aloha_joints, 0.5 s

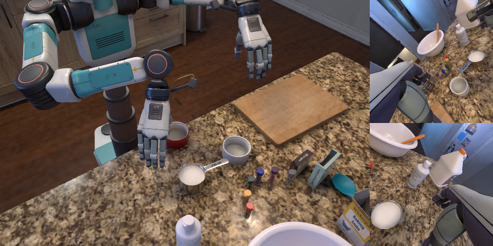R joints 87 23 -75 86 47 -107 94, 621 -96 161, 0 1 -100, 76 -66 -1, 93, tips 15 -10 122, 21 103 119, 4 105 123, -13 106 120, -28 101 98. L joints 89 51 -59 98 75 -85 25, 576 217 276, 0 0 -100, -95 31 0, 93, tips 15 10 122, 21 -103 119, 4 -105 123, -13 -106 119, -28 -102 98. Torso joints 433. Camera 1078 -328 774, -58 39 -71, 56 83 -1
[1.560, 0.896, -1.035, 1.717, 1.317, -1.485, 0.440, 1.00, 0.015, 0.010, 0.122, 0.021, -0.103, 0.119, 0.004, -0.105, 0.123, -0.013, -0.106, 0.119, -0.028, -0.102, 0.098, 1.518, 0.396, -1.313, 1.506, 0.813, -1.870, 1.633, 1.00, 0.015, -0.010, 0.122, 0.021, 0.103, 0.119, 0.004, 0.105, 0.123, -0.013, 0.106, 0.120, -0.028, 0.101, 0.098, 0.433]

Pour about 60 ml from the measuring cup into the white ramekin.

[1.487, 0.629, -1.125, 1.536, 1.270, -1.312, 0.282, 1.00, 0.015, 0.010, 0.122, 0.021, -0.103, 0.119, 0.004, -0.105, 0.123, -0.013, -0.106, 0.119, -0.028, -0.102, 0.098, 1.512, 0.833, -1.214, 1.998, 0.985, -1.756, 1.346, 1.00, 0.015, -0.010, 0.122, 0.021, 0.103, 0.119, 0.004, 0.104, 0.123, -0.013, 0.106, 0.120, -0.028, 0.101, 0.098, 0.433]
